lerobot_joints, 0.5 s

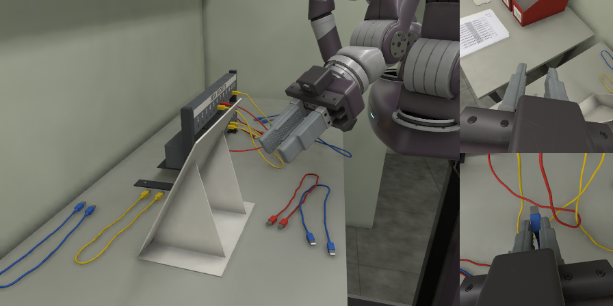R joints 6 31 39 131 -12 -65 -7, 385 -183 144, 68 11 -73, 16 -99 1, 14. L joints 55 -3 25 131 -9 -31 4, 320 527 363, 55 64 -53, 76 -65 -1, 29. Torso joints 792. Base. Camera 263 988 563, 24 -88 -41, -97 -26 -1
{"right_j1.pos": 6.4, "right_j2.pos": 31.5, "right_j3.pos": 39.3, "right_j4.pos": 131.4, "right_j5.pos": -11.7, "right_j6.pos": -65.1, "right_j7.pos": -7.0, "right_grip.pos": 14, "left_j1.pos": 54.8, "left_j2.pos": -3.3, "left_j3.pos": 25.0, "left_j4.pos": 131.3, "left_j5.pos": -8.6, "left_j6.pos": -31.2, "left_j7.pos": 4.0, "left_grip.pos": 31, "t1.pos": 792.3, "forward.pos": 0.0, "left.pos": 0.0, "turn_left.pos": 0.0}

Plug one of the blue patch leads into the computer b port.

{"right_j1.pos": -5.0, "right_j2.pos": 41.5, "right_j3.pos": 30.7, "right_j4.pos": 112.9, "right_j5.pos": 5.0, "right_j6.pos": -49.0, "right_j7.pos": 0.3, "right_grip.pos": 0, "left_j1.pos": 54.9, "left_j2.pos": -3.2, "left_j3.pos": 25.0, "left_j4.pos": 131.3, "left_j5.pos": -8.9, "left_j6.pos": -31.1, "left_j7.pos": 4.2, "left_grip.pos": 31, "t1.pos": 792.3, "forward.pos": -0.1, "left.pos": 0.0, "turn_left.pos": 0.0}
